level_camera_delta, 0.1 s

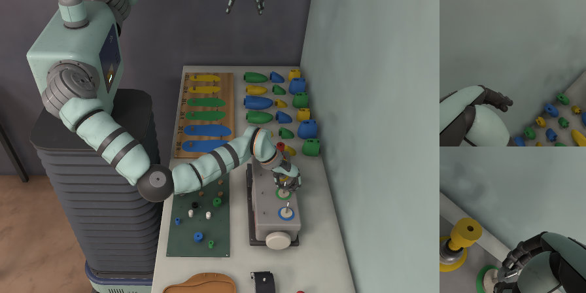R 196 880 738, 0 100 -1, 98 0 -19, 19, tips 13 21 104, 21 53 105, 5 53 106. L 76 526 1139, 0 100 0, -100 0 1, 81, tips 13 10 103, 18 -89 104, 3 -90 105. Base. Camera 1873, 0 70 72, 100 0 0

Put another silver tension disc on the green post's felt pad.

R500514500500500500485t500508498i500497499m501496498 B500500500
